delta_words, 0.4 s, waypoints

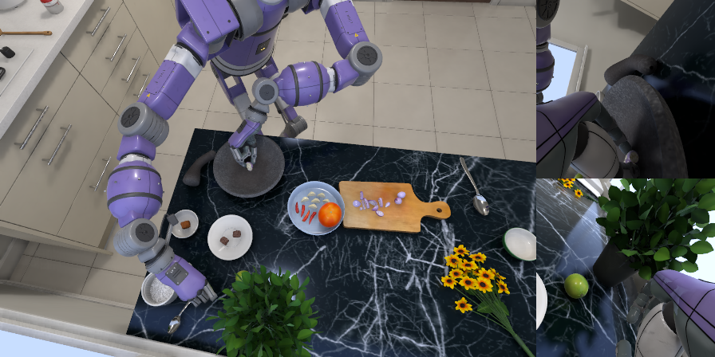R -216 721 28, 9 96 -26, 79 -23 -57, 13, tips 17 27 107, 17 67 108, 6 44 74, -10 40 66. L -117 735 399, 18 84 -52, 92 5 40, 5, tips 15 -33 125, 16 -61 125, 6 -44 69, -10 -41 61. Camera 773, -7 91 42, 100 7 0

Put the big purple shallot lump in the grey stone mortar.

R left 6 down 6 near 3 cw 3 open 1t500500500i499500500m500500500r500500500 L right 0 close 2t500500500m500500500
